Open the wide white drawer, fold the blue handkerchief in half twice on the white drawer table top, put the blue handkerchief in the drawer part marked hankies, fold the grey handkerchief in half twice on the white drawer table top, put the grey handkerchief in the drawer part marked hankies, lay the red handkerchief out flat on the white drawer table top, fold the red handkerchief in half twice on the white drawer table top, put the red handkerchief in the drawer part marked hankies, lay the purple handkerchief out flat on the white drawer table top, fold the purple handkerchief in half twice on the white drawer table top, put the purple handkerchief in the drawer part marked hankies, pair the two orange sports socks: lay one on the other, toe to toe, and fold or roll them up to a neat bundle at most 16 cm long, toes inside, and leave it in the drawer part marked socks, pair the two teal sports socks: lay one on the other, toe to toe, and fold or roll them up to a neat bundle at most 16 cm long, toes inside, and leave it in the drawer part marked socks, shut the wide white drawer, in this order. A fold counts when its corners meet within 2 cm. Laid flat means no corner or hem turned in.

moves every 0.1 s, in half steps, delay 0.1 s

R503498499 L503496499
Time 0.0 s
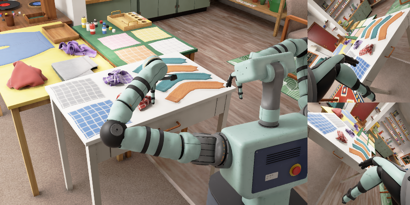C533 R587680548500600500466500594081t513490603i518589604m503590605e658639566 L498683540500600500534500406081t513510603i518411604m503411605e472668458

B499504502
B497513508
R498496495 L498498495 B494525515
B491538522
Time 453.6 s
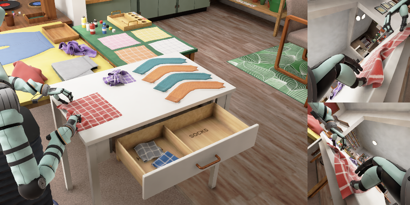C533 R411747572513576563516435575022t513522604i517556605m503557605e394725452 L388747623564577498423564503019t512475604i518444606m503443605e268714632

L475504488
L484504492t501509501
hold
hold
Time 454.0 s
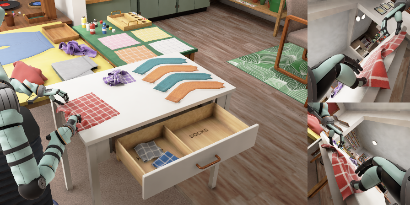C533 R411747572513576563516435575021t513523604i517556605m503557605e394725452 L384747621564577498423564503020t512476604i518444606m503443605e265713630

Lt501510502
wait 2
L493506496t501511502
L486506493
Rt500493501 L482506491t501512501
L480506490
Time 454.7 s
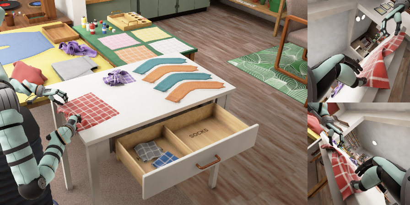C533 R411747572513576563516435575021t513523604i517556605m503557605e394725452 L383747621564577498423564503020t513476604i518444606m503443605e264713629

L486506493t501513501
hold
L496506498
hold
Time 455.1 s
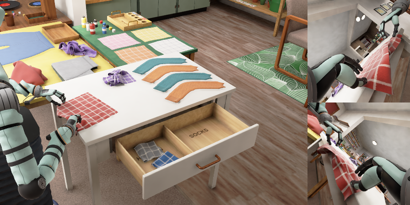C533 R411747572513576563516435575022t513523604i517556605m503557605e394725452 L381747620564577498423564503020t513477604i518444606m503443605e261713628

Lt501513502
hold
hold
Lt501514501
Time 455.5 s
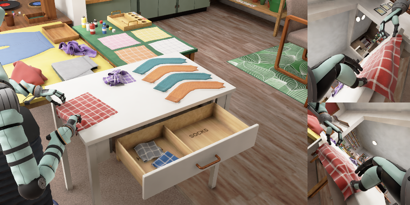C533 R411747572513576563516435575022t513523604i517556605m503557605e394725452 L380747620564577498423564503021t513477604i518444606m503443605e261713628

hold
L500506500
L504506504t501515501
L510508507t500514501
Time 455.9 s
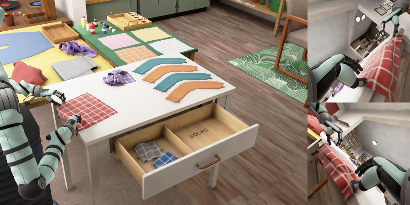C533 R411747572513576563516435575021t513523604i517556605m503557605e394725452 L381747620564577498423564503022t514478604i518444606m503443605e262712628

R500504500 L516510513
L521510515
R502506501 L521510515t496511501
L521510515
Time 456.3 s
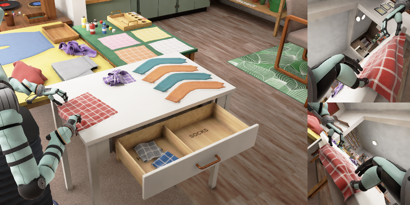C533 R411746572513576563516435575022t513522604i517556605m503557605e395725452 L384746622564577497423564503023t516480604i518444606m503443605e265713631

L521510515t495511501
R502506501 L521508515t495511501
Rt498493501 L521508515t495511501
L521508515t495510501
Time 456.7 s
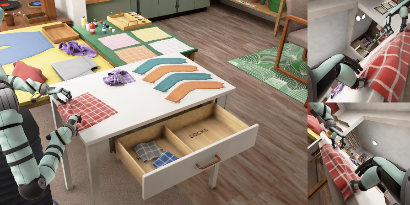C533 R412746572513576563516435575022t514522604i517556605m503557605e395725453 L389747625564577497423564503023t514479604i518444606m503443605e270713635

R501506503 L521508515t495510501
Rt497494501 L518508513
L513510511
Lt497509501
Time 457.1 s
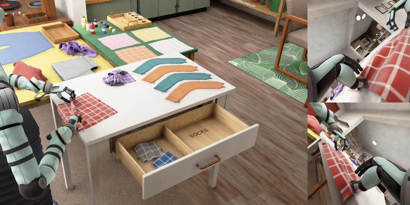C533 R412746572513576563516436575022t514522604i517556605m503557605e395725453 L393746628564577497423564503023t512479604i518444606m503443605e274713637

R500506500500502500500
Rt497494501 L502508501
R500506500500500500500
hold
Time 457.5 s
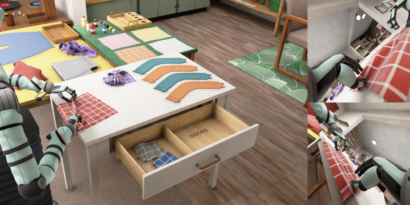C533 R412746572514576563517435575022t513522605i517556605m503557605e395725453 L393747628564577498423564503022t512478604i518444606m503443605e274713637

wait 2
Lt498509502
R502502501 L500504500
R502490501 L500492500
R500478500 L500482500t499509501
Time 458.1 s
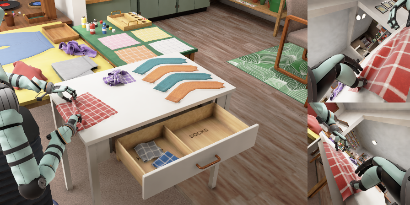C533 R412746572513576563517436575023t513521605i517556605m503557605e395725453 L394746628564577498423564503022t512478605i518444606m503443605e275713637

R496472498t500500499 L498474499t500506500
R496472496t501504499 L496470498t501497499
R496472496t502505499 L495472497t502493499e521478529
R496478498 L497478496t502492499
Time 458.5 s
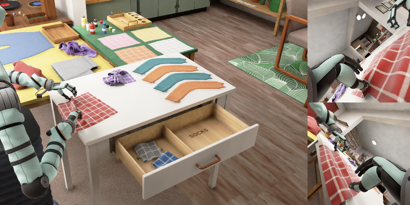C533 R412741572513577563517436575026t511518605i517556605m503557605e397724452 L394741629564577498423564503030t511486606i518444606m503443605e274710640

R498490499 L499490497t501495499
hold
L496500498
hold
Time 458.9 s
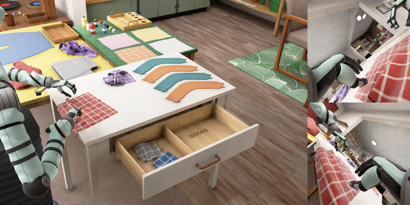C533 R412737572513577563516436575022t513522604i517556605m503557605e398723452 L394738629564577498423564503022t512478605i518444606m503443605e274708642

hold
hold
hold
hold
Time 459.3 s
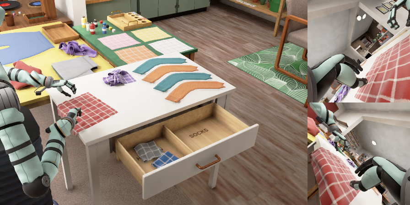C533 R412737572513576563516436575022t513522604i517556605m503557605e398723452 L394738629564577498423564503022t512478605i518444606m503443605e274708642

hold
hold
hold
hold
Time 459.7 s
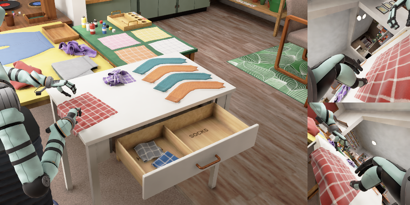C533 R412737573513576563516436575022t513522604i517556605m503557605e398723452 L394738629564577498423564503022t512478605i518444606m503443605e274708642

hold
R495502488503500499500t500496500i500504500m500504500 L480502490t500503500i500497500m500497500
R490502479t500491500i500510500m500510500 L460502482500500496500t500508500i500491500m500492500
R485502472505498498500t500489500i500511500m500511500 L442502473499500493500t500511500i500488500m500488500
